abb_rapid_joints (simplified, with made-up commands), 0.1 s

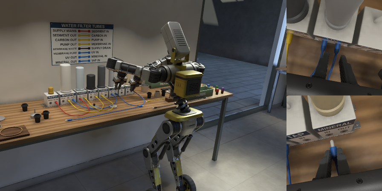R joints 98 -4 -115 78 -110 64 -89, 526 73 70, 50 1 -86, 1 -100 0, 13. L joints 103 45 -116 100 -105 60 -119, 539 217 94, 40 1 -92, 1 -100 0, 24. Torso joints 374. Base. Camera -1263 1278 727, 76 -57 -31, -58 -81 7
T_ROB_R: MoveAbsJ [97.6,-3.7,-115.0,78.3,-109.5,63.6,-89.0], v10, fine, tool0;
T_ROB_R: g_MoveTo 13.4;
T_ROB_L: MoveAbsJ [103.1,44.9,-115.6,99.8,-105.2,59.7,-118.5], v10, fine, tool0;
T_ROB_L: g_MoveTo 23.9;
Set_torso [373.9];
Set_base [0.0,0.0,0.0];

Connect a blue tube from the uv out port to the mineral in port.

T_ROB_R: MoveAbsJ [94.1,-5.9,-116.5,73.3,-110.9,61.4,-90.0], v200, fine, tool0;
T_ROB_R: g_MoveTo 0.0;
T_ROB_L: MoveAbsJ [105.6,49.7,-115.6,104.7,-104.8,61.6,-119.3], v200, fine, tool0;
Set_base [0.1,0.0,0.0];
